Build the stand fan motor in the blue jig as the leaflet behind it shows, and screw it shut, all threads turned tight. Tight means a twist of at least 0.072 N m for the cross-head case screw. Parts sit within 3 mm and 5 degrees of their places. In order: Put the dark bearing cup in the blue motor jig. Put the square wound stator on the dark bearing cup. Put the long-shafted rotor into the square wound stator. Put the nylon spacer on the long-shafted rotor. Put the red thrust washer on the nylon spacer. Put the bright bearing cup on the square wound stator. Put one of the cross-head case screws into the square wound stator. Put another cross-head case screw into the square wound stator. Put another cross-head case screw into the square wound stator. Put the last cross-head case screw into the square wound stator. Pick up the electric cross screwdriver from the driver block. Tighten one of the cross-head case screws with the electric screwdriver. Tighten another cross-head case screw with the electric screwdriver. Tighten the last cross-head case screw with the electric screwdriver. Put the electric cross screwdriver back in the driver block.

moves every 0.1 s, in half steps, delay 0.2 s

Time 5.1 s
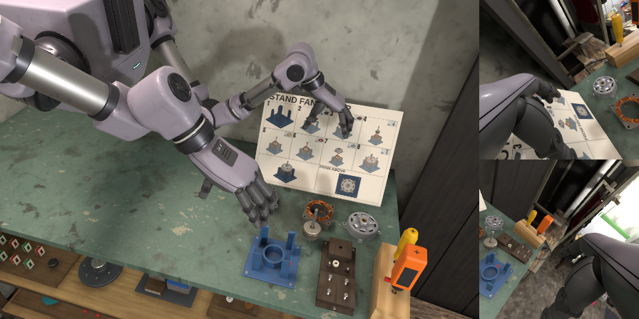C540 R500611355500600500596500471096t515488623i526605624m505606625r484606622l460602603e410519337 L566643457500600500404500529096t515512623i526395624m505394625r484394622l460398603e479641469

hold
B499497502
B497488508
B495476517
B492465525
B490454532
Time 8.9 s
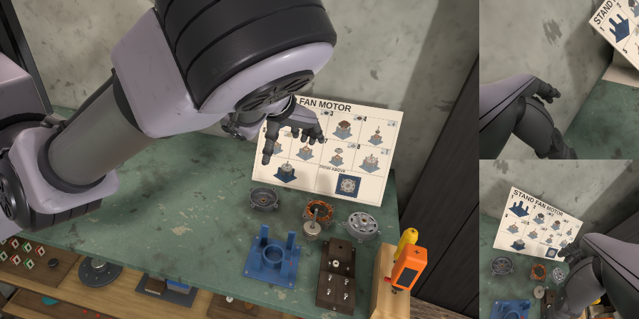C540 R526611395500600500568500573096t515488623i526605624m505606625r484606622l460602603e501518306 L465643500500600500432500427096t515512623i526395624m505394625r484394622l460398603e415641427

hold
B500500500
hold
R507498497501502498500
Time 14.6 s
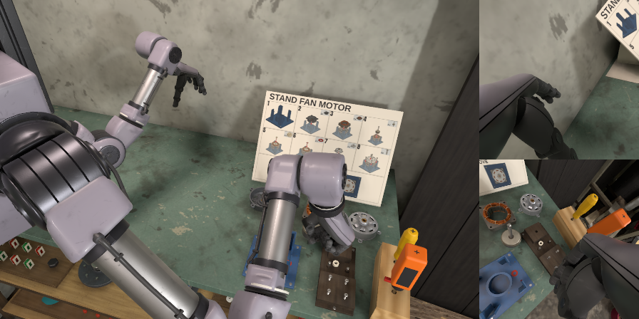C540 R544656366461592502592539505000t521544580i520547625m505544574r489540567l473538559e500634298 L462643501500600500433500426096t515512623i526395624m505394625r484394622l460398603e414641427

R485592543496498499500
R472588544493496500500
R466580542492496502500
R469566532492496502500
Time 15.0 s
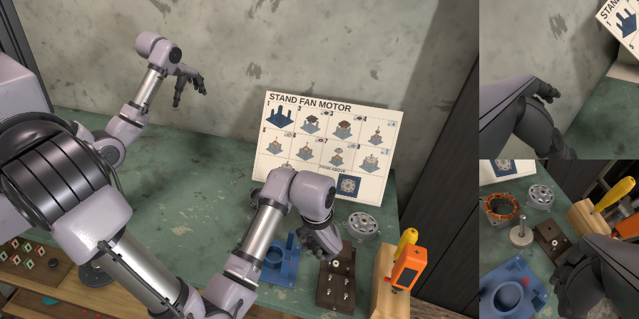C540 R542675375461592501592539505000t521544580i520547625m505544574r489540567l473538559e487650317 L462643501500600500433500426096t515512623i526395624m505394625r484394622l460398603e414641427

R477552523494496501500
R488538511
R496526502
hold
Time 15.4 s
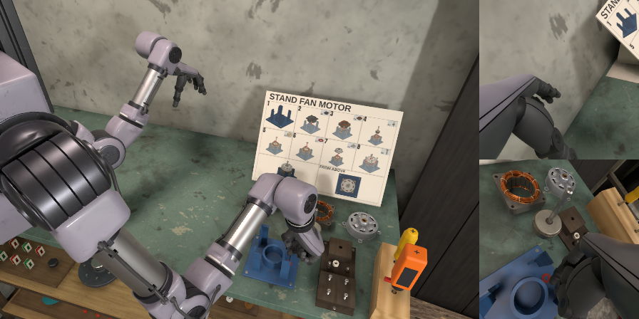C540 R537688381459591496591541506000t521544580i520547625m505544574r489540567l473538559e475657330 L462643501500600500433500426096t515512623i526395624m505394625r484394622l460398603e414641427

hold
hold
R501508498
R503516499
R503524499501500498500
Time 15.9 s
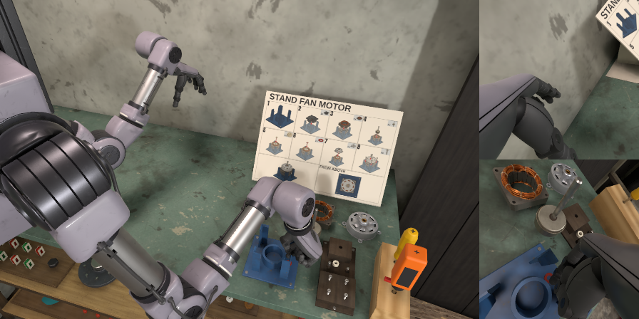C540 R536691381459591496591541506000t521544580i520547625m505544574r489540567l473538559e473658331 L462643501500600500433500426096t515512623i526395624m505394625r484394622l460398603e414641427

R503526499
R499522497
R501516498498500499500
R506508499495502494500
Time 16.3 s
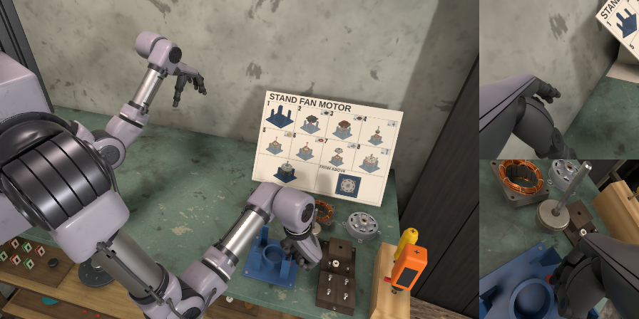C540 R537695381460592496591540506000t521544580i520547625m505544574r489540567l473538559e472658330 L462643501500600500433500426096t515512623i526395624m505394625r484394622l460398603e414641427

R511502498492502490500
R513502495491502489500
R516500494491502489500
R515500496492500487500
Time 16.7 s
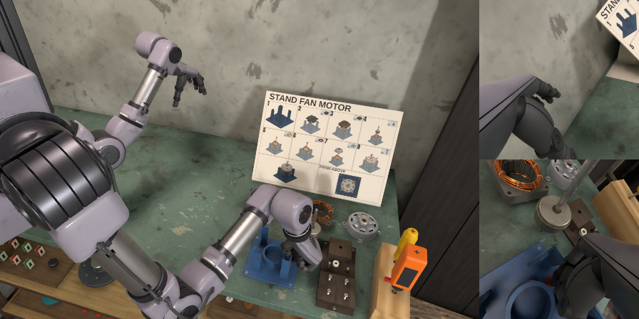C540 R538697380463593494593537504000t521544580i520544623m505544574r489540567l473538559e471659332 L462643501500600500433500426096t515512623i526395624m505394625r484394622l460398603e414641427

R515500496490500486500i500504502
R513504495489502488500
R513508495491502489500i500506502
R514510493491502489500i500505502
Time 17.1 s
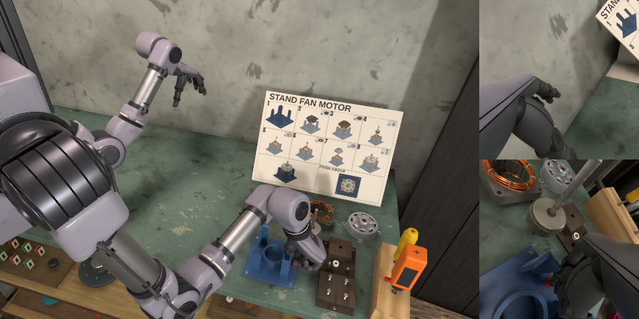C540 R543697379473595487596528500000t521544580i520544623m505544574r489540567l473538559e469659335 L462643501500600500433500426096t515512623i526395624m505394625r484394622l460398603e414641427

R513510492489502488500
R513508492490502486500i500506502
R512506493491502489500
R508504496i501509503
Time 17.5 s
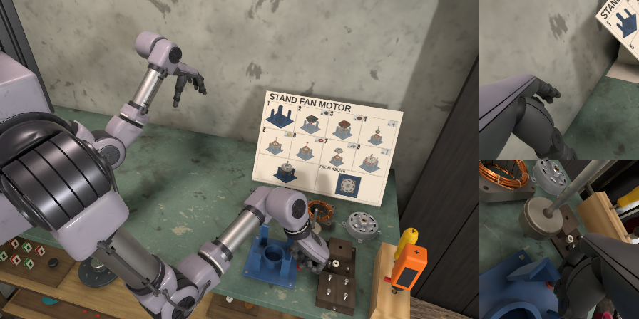C540 R546698378480596481598520498000t521543580i520543623m505544574r489540567l473538559e468659337 L462643501500600500433500426096t515512623i526395624m505394625r484394622l460398603e414641427

Ri501508503
hold
R499504497501500498500
hold
